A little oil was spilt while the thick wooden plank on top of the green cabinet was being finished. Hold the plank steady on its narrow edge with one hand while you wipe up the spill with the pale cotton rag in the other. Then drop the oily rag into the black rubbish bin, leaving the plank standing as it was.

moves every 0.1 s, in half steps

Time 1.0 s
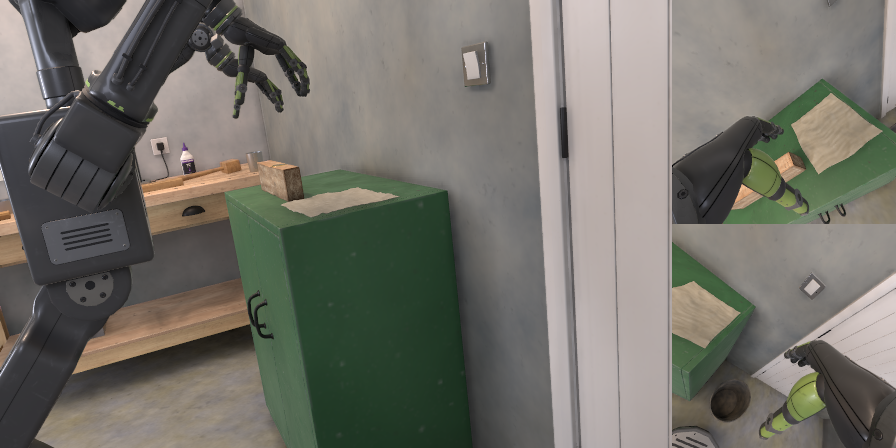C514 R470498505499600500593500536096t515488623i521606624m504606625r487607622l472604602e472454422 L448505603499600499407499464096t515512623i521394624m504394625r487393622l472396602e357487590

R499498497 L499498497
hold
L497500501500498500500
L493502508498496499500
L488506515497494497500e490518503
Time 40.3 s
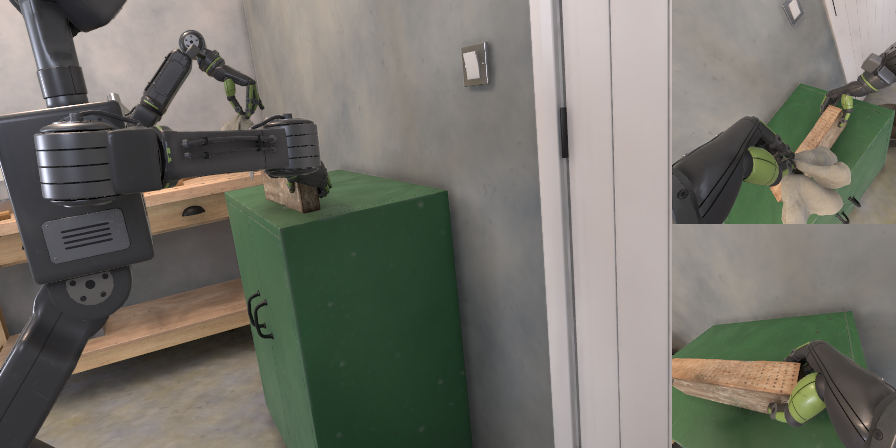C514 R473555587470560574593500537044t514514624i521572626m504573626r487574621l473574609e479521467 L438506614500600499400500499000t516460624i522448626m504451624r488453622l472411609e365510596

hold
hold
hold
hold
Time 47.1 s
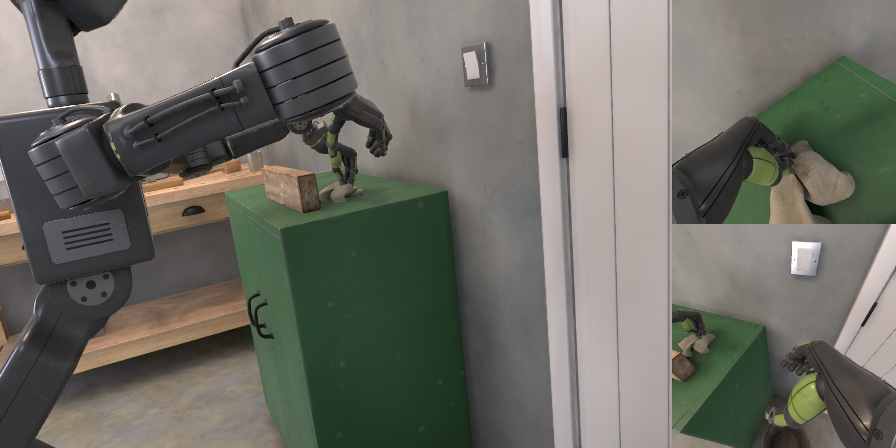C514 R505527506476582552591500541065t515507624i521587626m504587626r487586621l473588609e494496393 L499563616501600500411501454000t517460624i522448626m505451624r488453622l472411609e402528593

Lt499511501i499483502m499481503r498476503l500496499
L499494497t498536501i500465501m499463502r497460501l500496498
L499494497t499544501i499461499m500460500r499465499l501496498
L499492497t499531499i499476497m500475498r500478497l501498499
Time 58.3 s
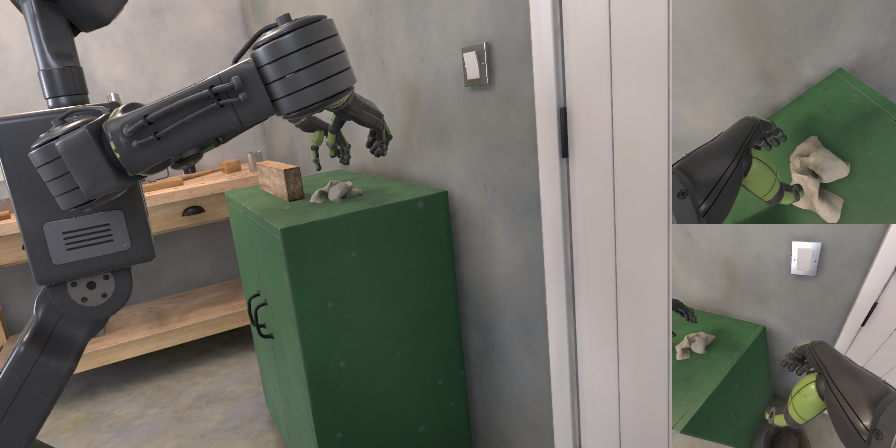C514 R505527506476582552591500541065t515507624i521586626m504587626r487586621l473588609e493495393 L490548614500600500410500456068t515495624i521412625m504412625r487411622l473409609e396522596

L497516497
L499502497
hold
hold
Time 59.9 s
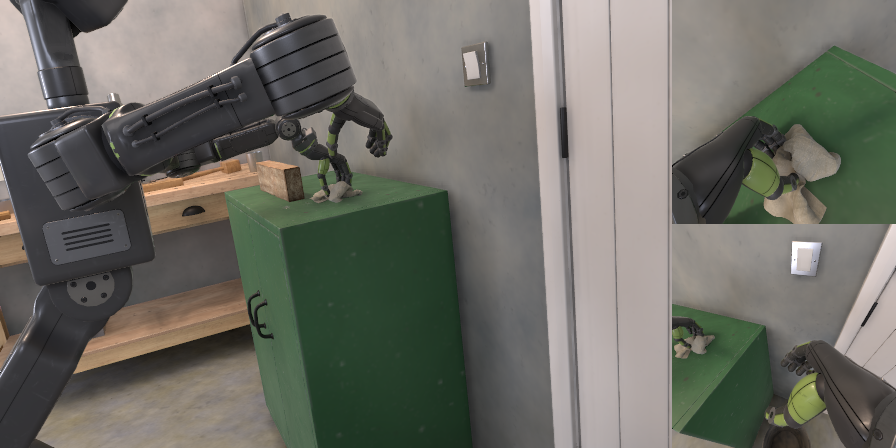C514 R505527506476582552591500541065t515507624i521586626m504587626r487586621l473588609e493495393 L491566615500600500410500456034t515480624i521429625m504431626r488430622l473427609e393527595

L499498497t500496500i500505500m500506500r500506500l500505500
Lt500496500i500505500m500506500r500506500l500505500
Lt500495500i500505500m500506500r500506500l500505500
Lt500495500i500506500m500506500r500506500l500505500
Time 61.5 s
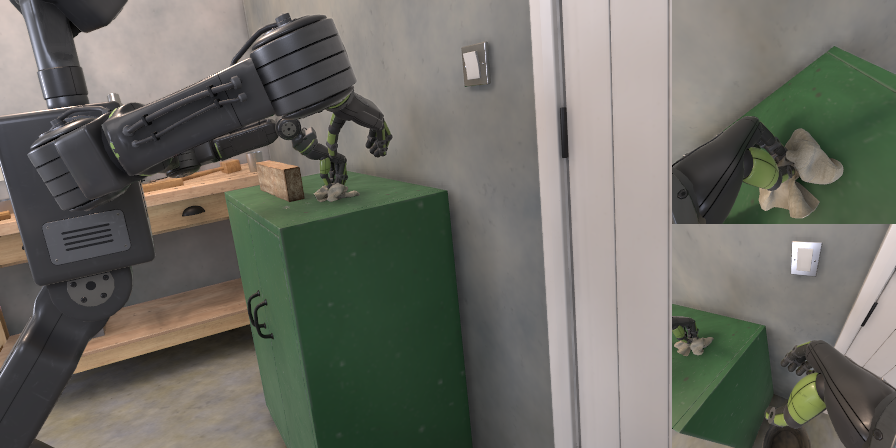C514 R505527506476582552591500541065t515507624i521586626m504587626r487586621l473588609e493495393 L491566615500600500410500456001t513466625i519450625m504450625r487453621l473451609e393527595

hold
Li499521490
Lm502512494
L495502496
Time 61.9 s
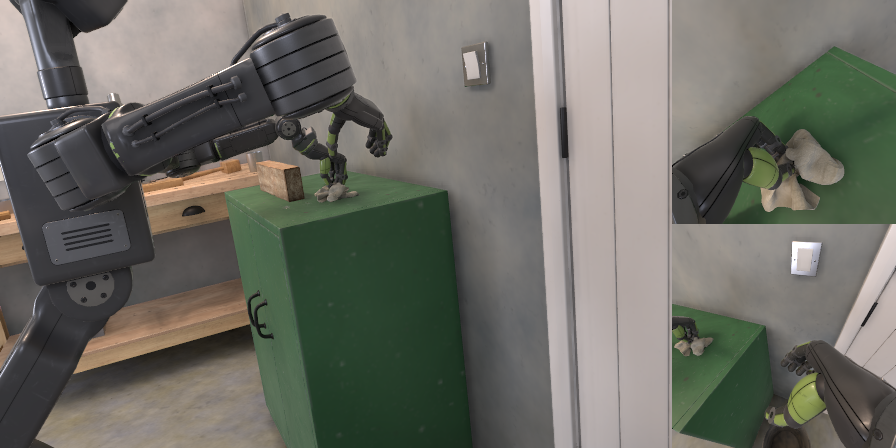C514 R505527506476582552591500541065t515507624i521586626m504587626r487586621l473588609e493495393 L491566615500600500410500456001t514465625i521449626m504450626r487453621l473451609e393527595

L483500493t506461481m501513494
L468500487
L451500483
L437500479
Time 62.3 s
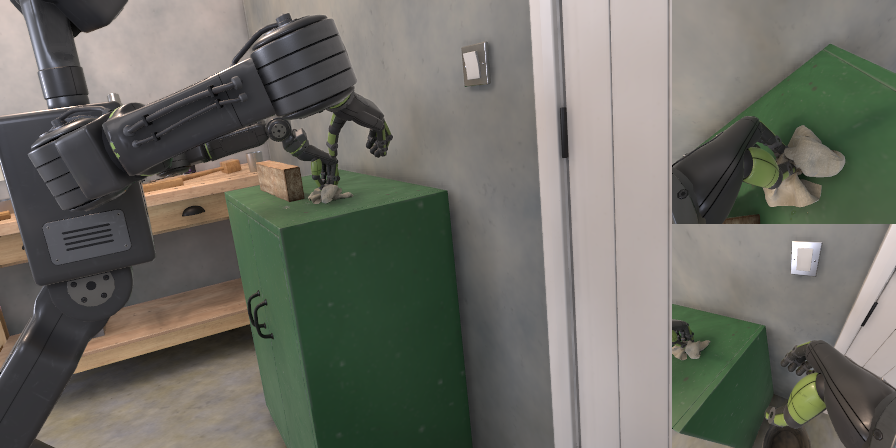C514 R505528506476582552591500541065t515507624i521586626m504587626r487586621l473588609e493495393 L484566613500600501410500456001t516465625i521449626m509449627r487453621l473451609e387526596

L436500477
L441502476
L449502477
L456500480
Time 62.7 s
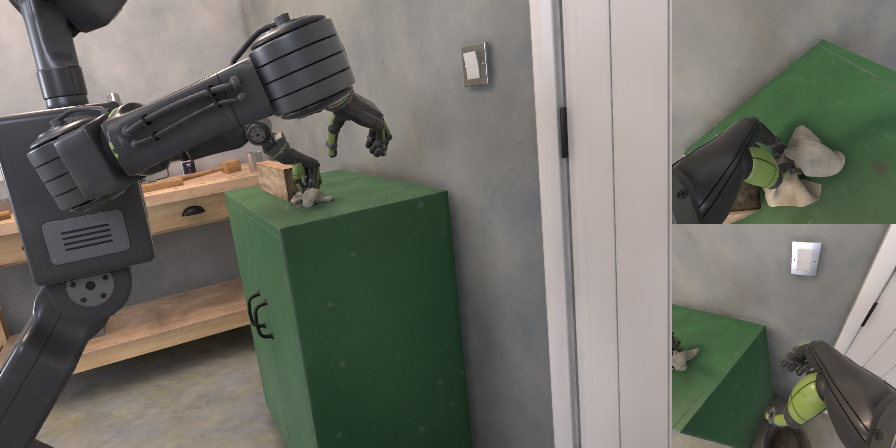C514 R505527506476582552591500541065t515507624i521587626m504587626r487586621l473588609e493495393 L472566608500600501410501456001t516465625i521449626m509449627r487453621l473451609e374523597

L460502482
L464502483
L464502483
L464502483
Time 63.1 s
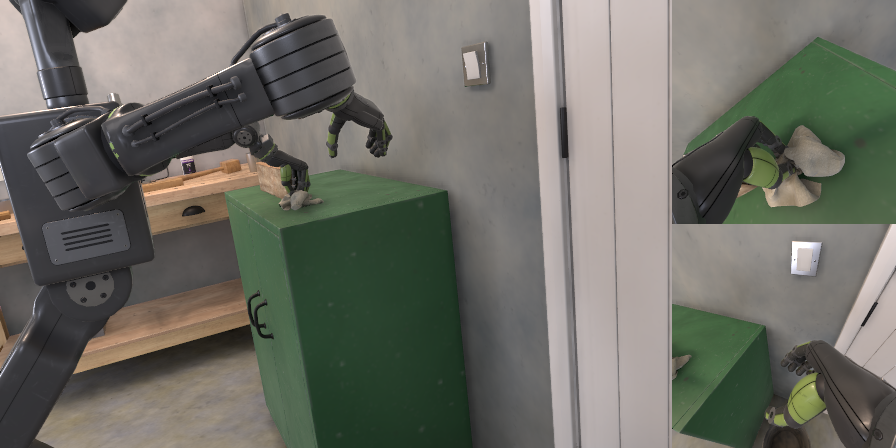C514 R505527506476582552591500541065t515507624i521586626m504587626r487586621l473588609e493495393 L464566606500600501410501456001t516465625i521449626m509449627r487453621l473451609e366519596

L465502484
L467502487497500501500
L472502489
L477502489
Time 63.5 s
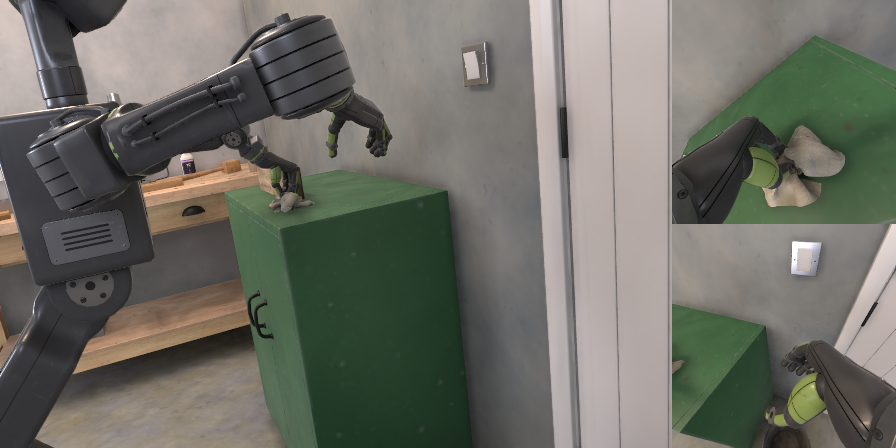C514 R505527506476582552591500541065t515507624i521587626m504587626r487586621l473588609e493495393 L458566604501600500410500456001t516465625i521449626m509449627r487453621l473451609e359515595

L482502486
L486502486
L491502484
L497500481
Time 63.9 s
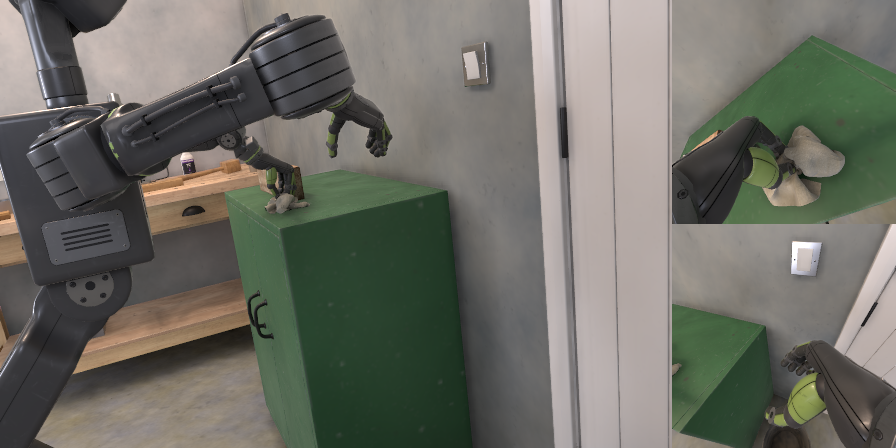C514 R505527506476582552591500541065t515507624i521586626m504587626r487586621l473588609e493495393 L456566602500600500410500456001t516465625i521449626m509449627r487453621l473451609e357513594

L505500476
L513502468
L517502462
L520500456
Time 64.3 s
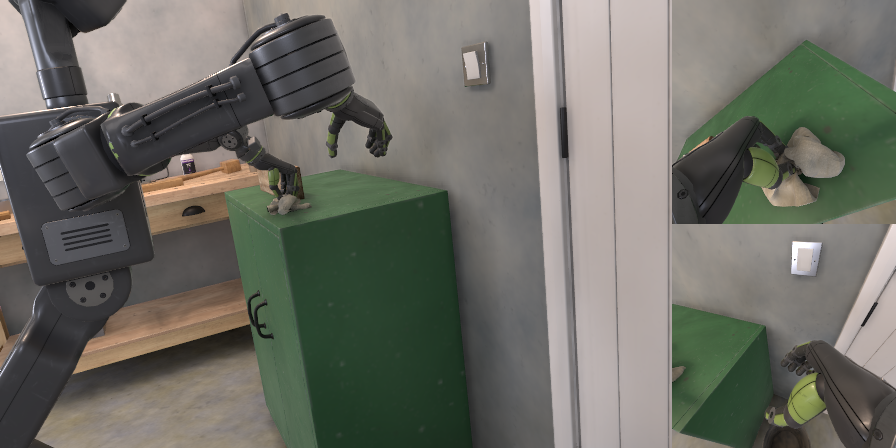C514 R505527506476582552591500541065t515507624i521587626m504587626r487586621l473588609e493495393 L459566595500600500410500456001t516465625i521449626m508449627r487453621l473451609e360515595

L522500451
L523498449
L518480455
L511456461
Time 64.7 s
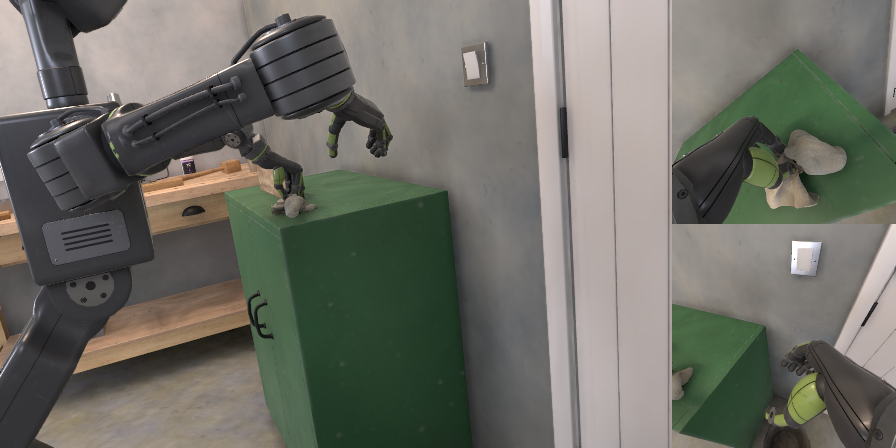C514 R505528506476582552591500541065t515507624i521587626m504587626r487586621l473588609e493495393 L463563586500600500410500456001t516465625i521449626m509449627r487453621l473451609e366520596

L510428459
L510412448e547496506
L512406442
L512408442
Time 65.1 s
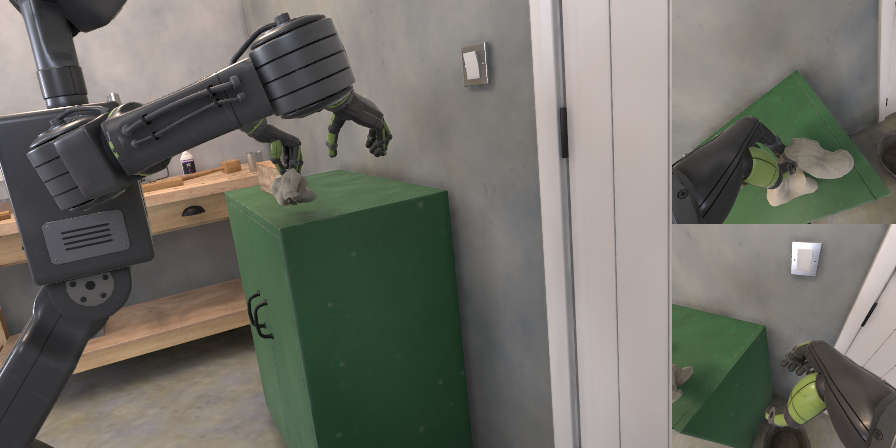C514 R505527506476582552591500541065t515507624i521586626m504587626r487586621l473588609e493495393 L466545575500600500410500456001t516465625i521449626m509449627r487453621l473451609e376519597

L511418451
L509432456
L505448465
L503462475
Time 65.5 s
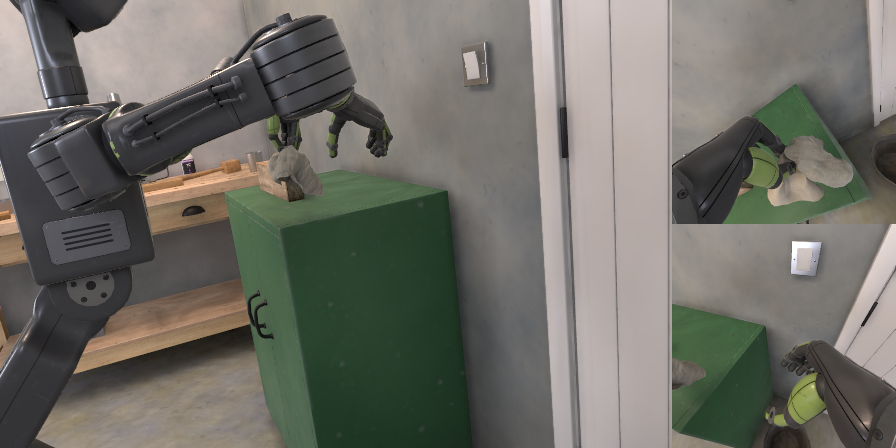C514 R505528506476582552591500541065t515507624i521586626m504587626r487586621l473588609e493495393 L467532567500600500410500456001t516465625i521449626m509449627r487453621l473451609e389518597

L501480487
hold
L499498497
hold
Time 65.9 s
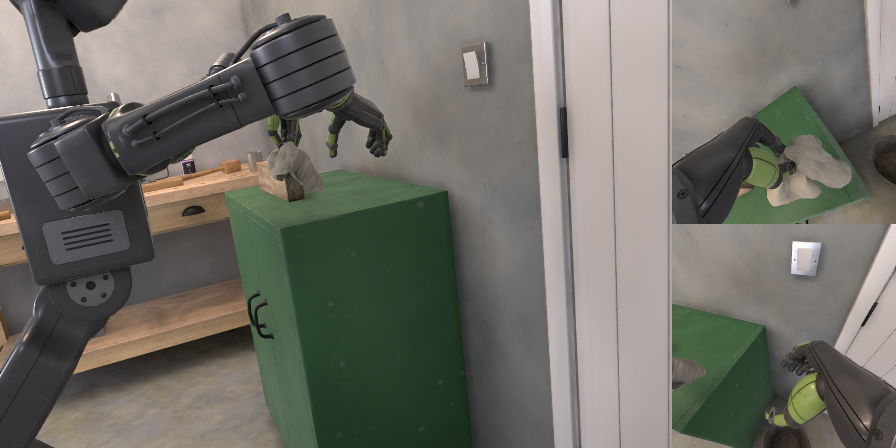C514 R505527506476582552591500541065t515507624i521587626m504587626r487586621l473588609e493495393 L468530566500600500410500456001t516465625i521449626m509449627r487453621l473451609e391517597

hold
hold
hold
hold
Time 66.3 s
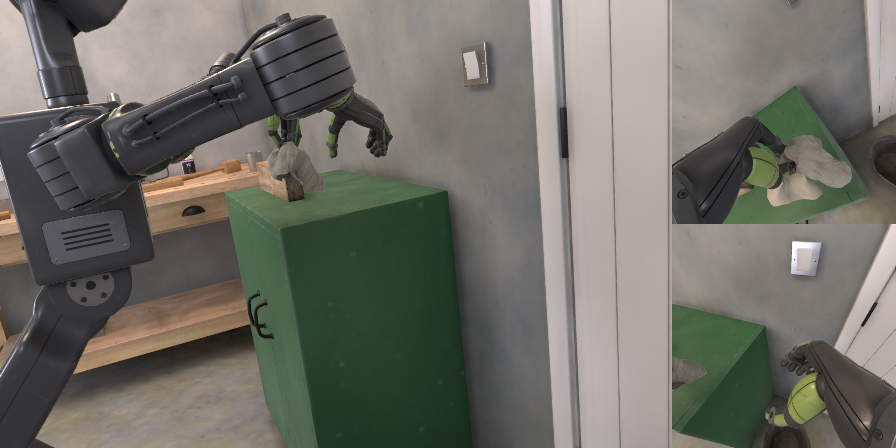C514 R505527506476582552591500541065t515507624i521587626m504587626r487586621l473588609e493495393 L468530566500600500410500456001t516465625i521449626m509449627r487453621l473451609e391517597

hold
hold
hold
hold
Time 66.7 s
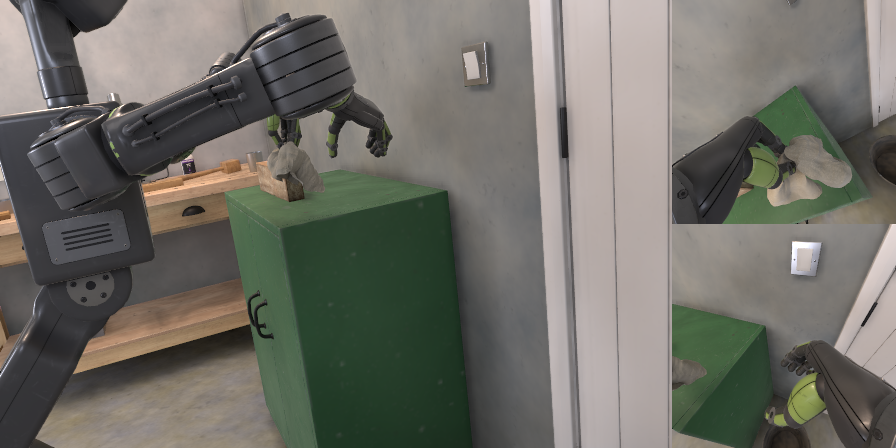C514 R505527506476582552591500541065t515507624i521586626m504587626r487586621l473588609e493495393 L468530566500600500410500456001t516465625i521449626m509449627r487453621l473451609e391517597

hold
hold
hold
hold
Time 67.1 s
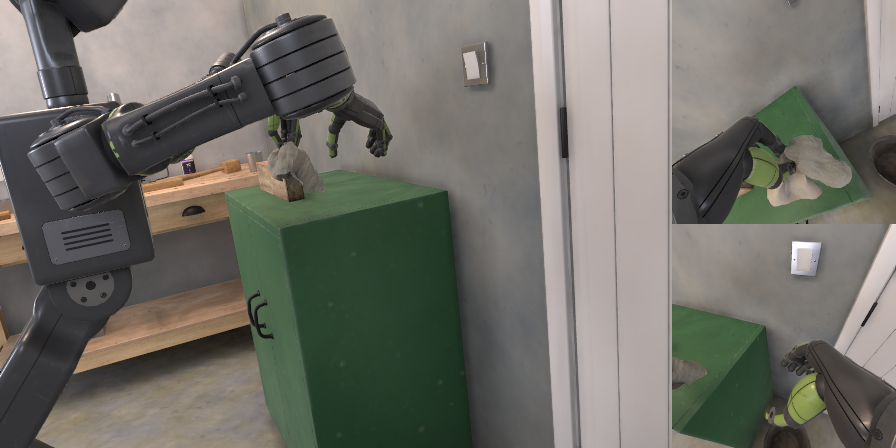C514 R505527506476582552591500541065t515507624i521586626m504587626r487586621l473588609e493495393 L468530566500600500410500456001t516465625i521449626m509449627r487453621l473451609e391517597

hold
L503486477500502500500
L508474454501506498500
L515462429501508498500e563472488
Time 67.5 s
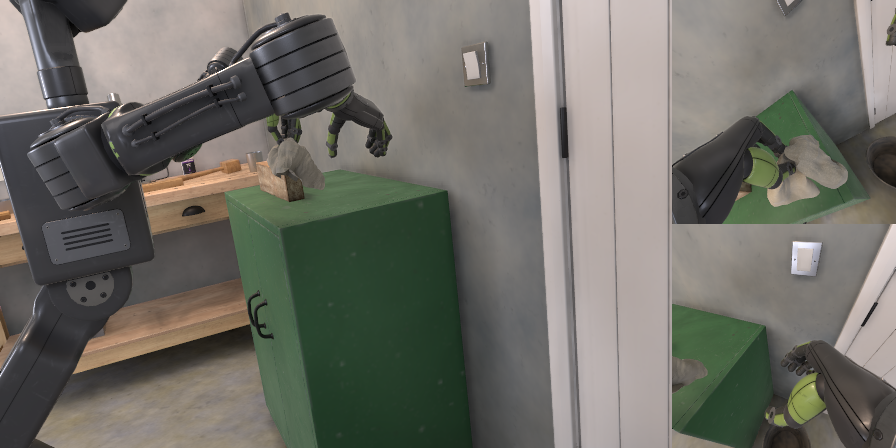C514 R505527506476582552591500541065t515507624i521587626m504587626r487586621l473588609e493495393 L469527560501600500409501458001t516465625i521449626m509449627r487453621l473451609e396516596

L521460414501508498500e565448483
L525474404501510498500e566448479
L526498403501514498500e562454473
L527528412499514497500e555486476
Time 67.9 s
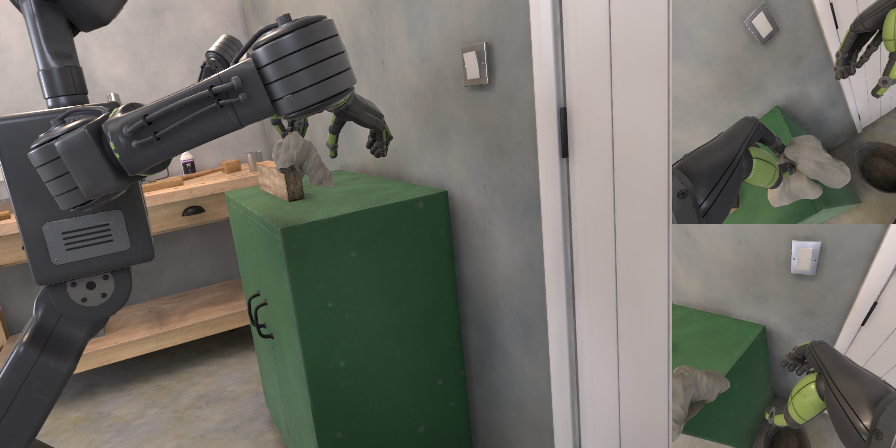C514 R505528506476582552591500541065t515507624i521586626m504587626r487586621l473588609e493495393 L474523542502600501406502465001t516465625i521449626m509449627r487453621l473451609e410506591

L527550422499514497500e552514478
L523572436499514497500e542534480
L521584448500512496500e529542488
L518590460500510496500
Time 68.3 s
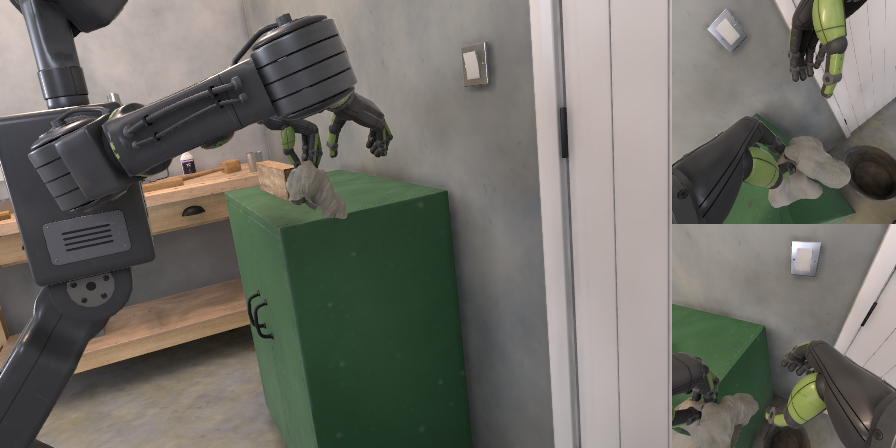C514 R505527506476582553591500541065t515507624i521587626m504587626r487586621l473588609e493495393 L481540526505600501403505475001t516465625i521449626m508449627r487453621l473451609e420511587

L518590466499510497500
L516594470499510497500
L514596475501510498500
L513596477501510498500
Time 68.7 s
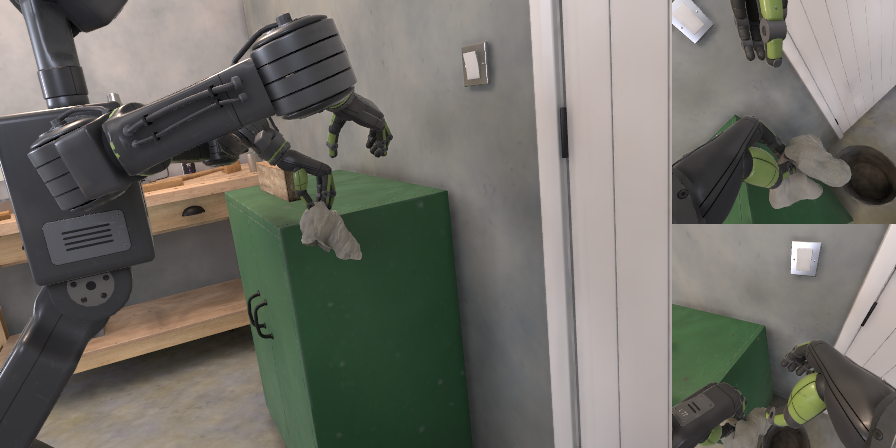C514 R505527506476582553591500541065t515507624i521587626m504587626r487586621l473588609e493495393 L485562520505600500402505483001t516465625i521449626m508450627r487453621l473451609e422523585

L515596478500510496500
L515596478500508496500
L515598478499508497500
L515596478501508498500
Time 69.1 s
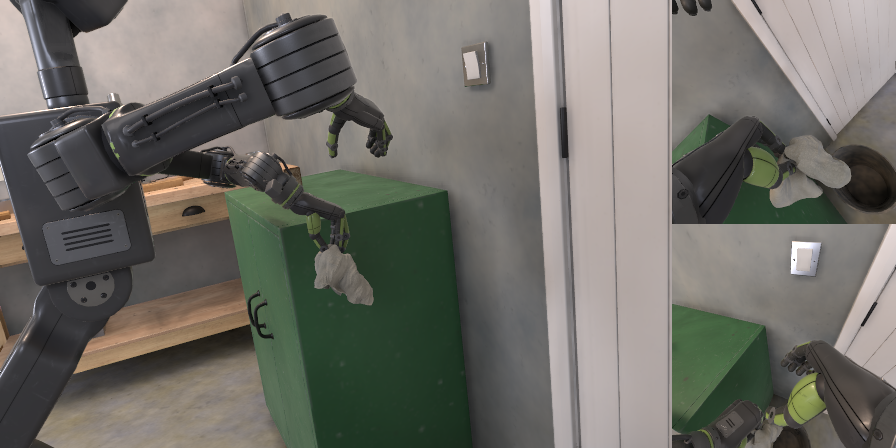C514 R505527506476582553591500541065t515507624i521586626m504587626r487586621l473588609e493495393 L489584515507600500401507489001t516465625i521449626m508450627r487453621l473451609e422537581

L514594480501508498500
L515596478500510496500e500544478
L515598478500510496500
L515596478499508497500
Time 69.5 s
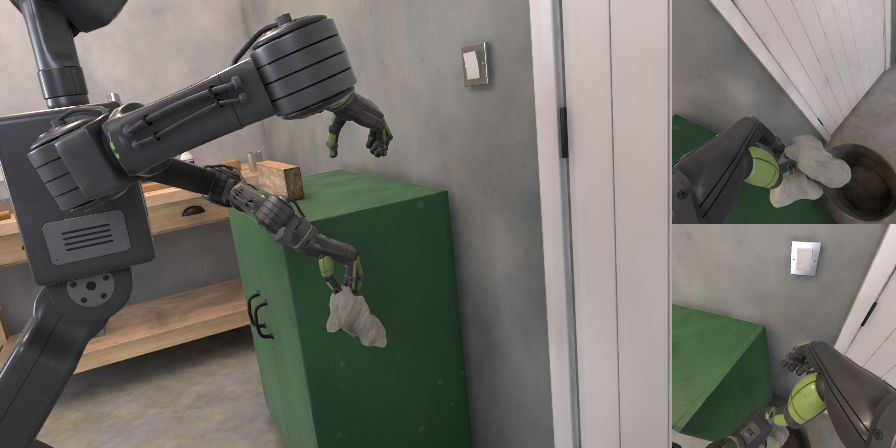C514 R505527506476582553591500541065t515507624i521586626m504587626r487586621l473588609e493495393 L493606510509600499400509497001t516465625i521449626m508450627r487453621l473451609e422547576

L515596478501508498500
L514596480501508496500e503542465
L514596480500508496500e506538464
L517594479499510497500
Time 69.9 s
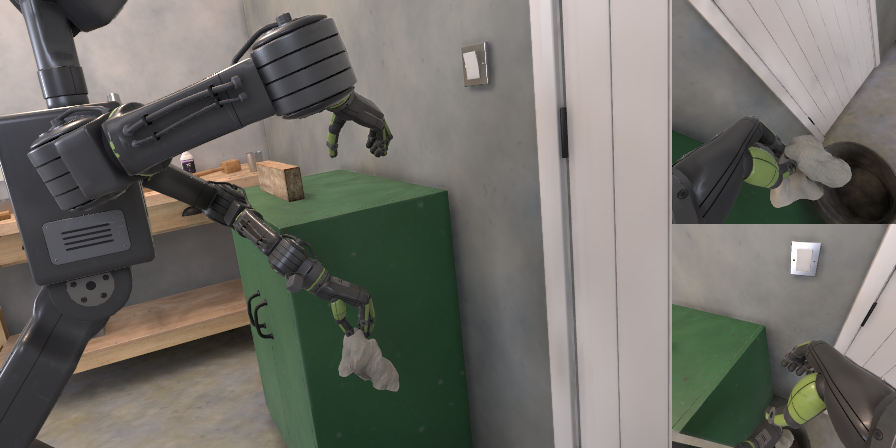C514 R505528506476582553591500541065t515507624i521587626m504587626r487586621l473588609e493495393 L496628506511599499401511503001t516465625i521449626m508450627r487453621l473451609e423557568

L517594479499510497500
L517596479500508496500
L517596479501508496500e507542440
L517594479501508498500e509538433
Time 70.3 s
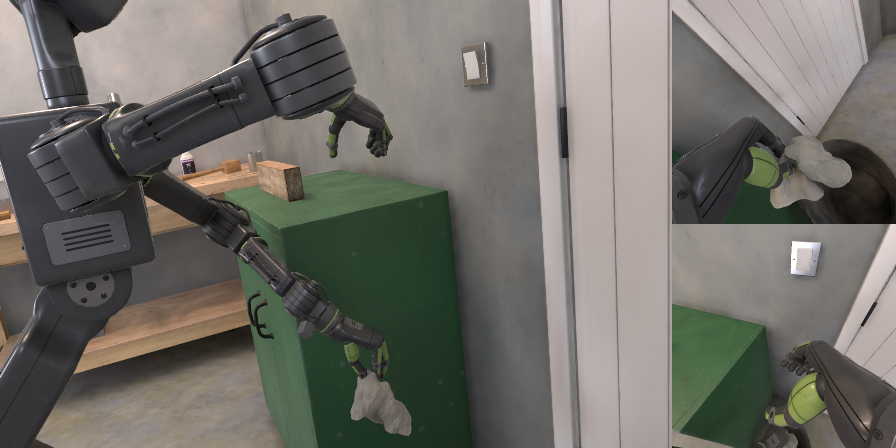C514 R505528505476582553591500541065t515507624i521586626m504587626r487586621l473588609e493495393 L500650501512599499401512511001t516465625i521449626m508450627r487453621l473451609e424567556

L516594481499508497500e506540425
L514582482499506497500e502536423
L512570485499506497500e502530423
L511552489501504498500e501522432
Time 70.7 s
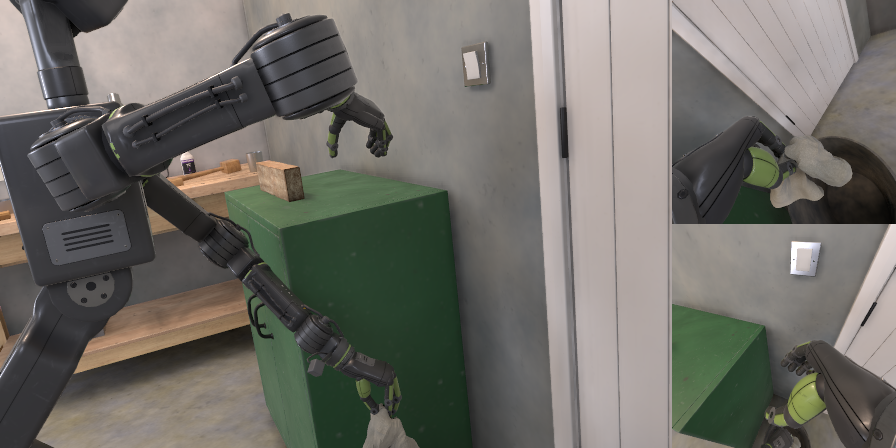C514 R505527505476582553591500541065t515507624i521587626m504587626r487586621l473588609e493495393 L503668497513599497402513516001t516465625i521449626m508450627r487453621l473451609e425574540

L505536493501502498500e501516444
L501516496
L499504502
L499498502
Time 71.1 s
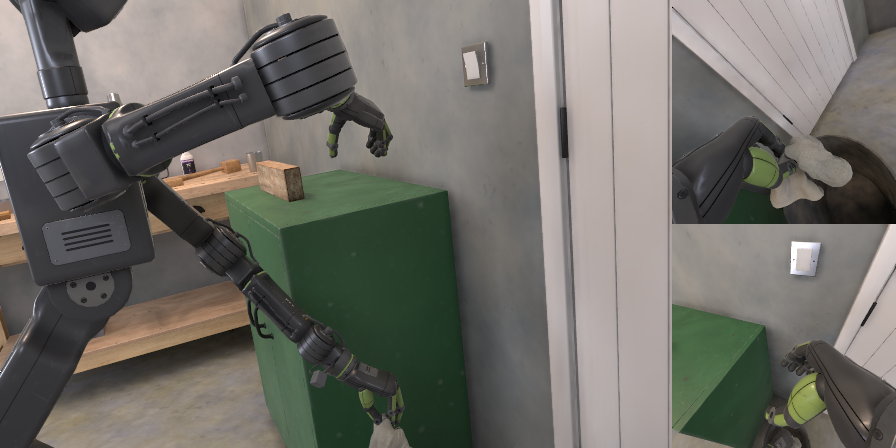C514 R505527505476582553591500541065t515507624i521586626m504587626r487586621l473588609e493495393 L504671496513599498402514517001t516465625i521449626m508450627r487453621l473451609e425576532

hold
hold
hold
L499496504
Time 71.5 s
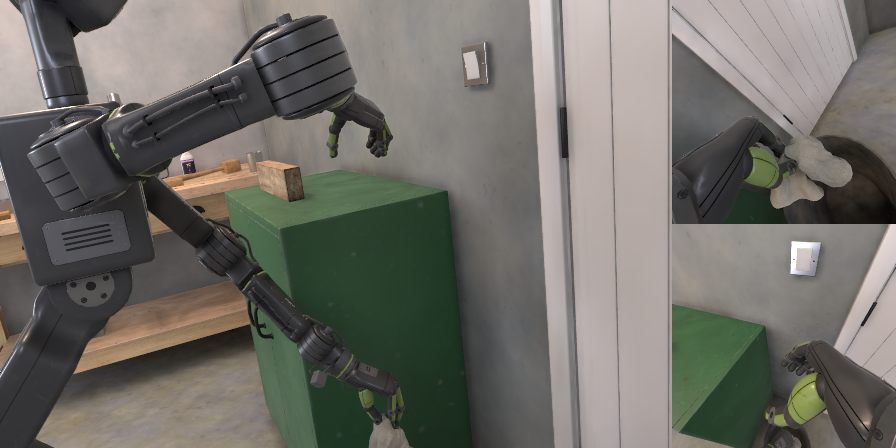C514 R505527505476582553591500541065t515507624i521587626m504587626r487586621l473588609e493495393 L504671496513599498402514517001t516465625i521449626m508450627r487453621l473451609e425576532

hold
L499498504
hold
hold
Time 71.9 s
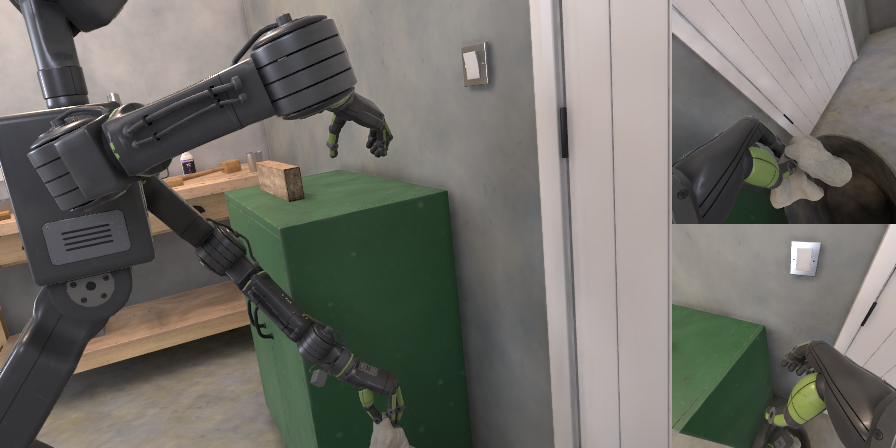C514 R505527505476582553591500541065t515507624i521586626m504587626r487586621l473588609e493495393 L504671497514599498402514517001t516465625i521449626m508450627r487453621l473451609e425576533

hold
hold
hold
Lt503466484i498518492m496510494r500497501l499498500
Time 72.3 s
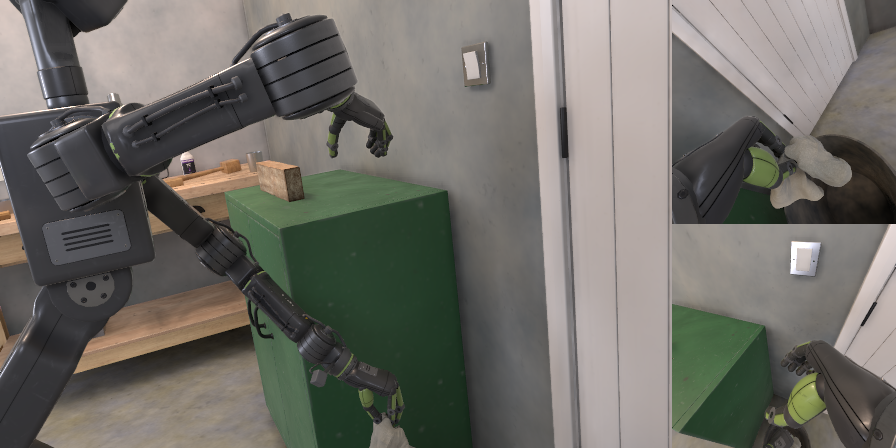C514 R505527505476582553591500541065t515507624i521587626m504587626r487586621l473588609e493495393 L504671497513599498402514517001t516465625i521449626m508450627r487453621l473451609e425576533

Lt500487495i500501499m496496499r499484503l497489502
Lt499514500i500477501m498473501r499473502l497472502
Lt499527500i499468499m500468501r499467500l501467500
Lt499533500i499467498m500476499r501478498l502475498
